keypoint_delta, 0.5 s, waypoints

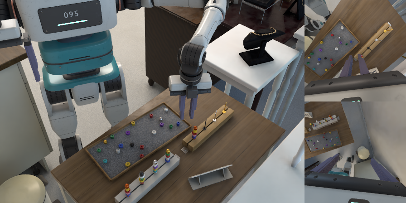R -378 582 644, 0 100 0, -95 0 -30, 128. L 119 838 753, 0 100 0, 100 0 10, 22. Camera 966, 0 72 70, 100 0 0

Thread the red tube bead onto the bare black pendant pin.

R500500500500500500500500500 L393575585493500517503500484
